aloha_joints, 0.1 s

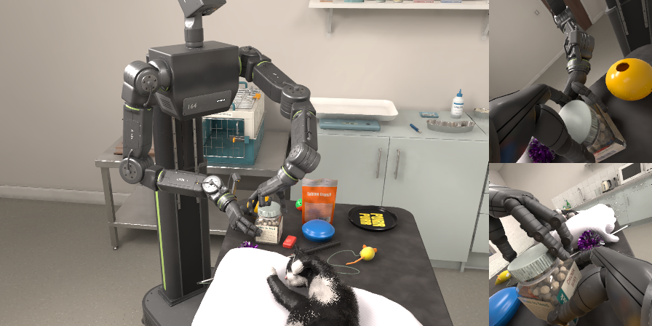R joints -6 12 -31 102 -47 -35 133, 500 -64 42, 67 61 -42, 67 -74 0, 69, tips 13 -3 105, 20 79 106, 5 78 106, -8 36 47, -18 35 43. L joints 76 0 -97 41 124 -78 -100, 520 -48 102, -1 0 -100, 68 73 -1, 81, tips 13 9 104, 20 -87 105, 5 -88 105, -8 -34 56, -18 -33 50. Torso joints 837. Camera 1470 -837 783, -74 55 -40, 60 80 -1
[1.324, 0.003, -1.697, 0.715, 2.170, -1.368, -1.749, 1.00, 0.013, 0.009, 0.104, 0.020, -0.087, 0.105, 0.005, -0.088, 0.105, -0.008, -0.034, 0.056, -0.018, -0.033, 0.050, -0.104, 0.201, -0.543, 1.775, -0.822, -0.619, 2.325, 0.86, 0.013, -0.003, 0.105, 0.020, 0.079, 0.106, 0.005, 0.078, 0.106, -0.008, 0.036, 0.047, -0.018, 0.035, 0.043, 0.837]

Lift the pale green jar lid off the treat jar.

[1.326, 0.002, -1.700, 0.716, 2.166, -1.366, -1.745, 0.88, 0.013, 0.001, 0.105, 0.020, -0.082, 0.105, 0.005, -0.083, 0.105, -0.008, -0.034, 0.056, -0.018, -0.033, 0.050, -0.104, 0.202, -0.543, 1.775, -0.820, -0.619, 2.324, 0.67, 0.014, 0.028, 0.105, 0.019, 0.062, 0.106, 0.004, 0.059, 0.102, -0.008, 0.036, 0.047, -0.018, 0.034, 0.044, 0.837]
